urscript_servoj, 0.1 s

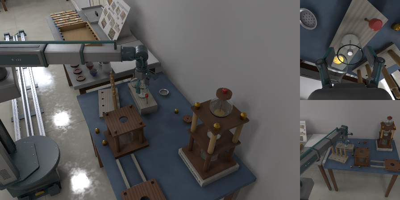R joints 24 88 163 167 0 -88 38, 770 -326 106, 0 0 -100, -89 -46 -1, 76. Torso joints 587. Camera 297 -1339 1011, 34 66 -67, 89 -46 -1
servoj([0.4266, 1.5415, 0.163, 0.167, 0.0062, -1.5389, 0.6622])
rq_move(53)
set_torso([0.587])

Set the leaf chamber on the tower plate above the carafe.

rq_move(117)
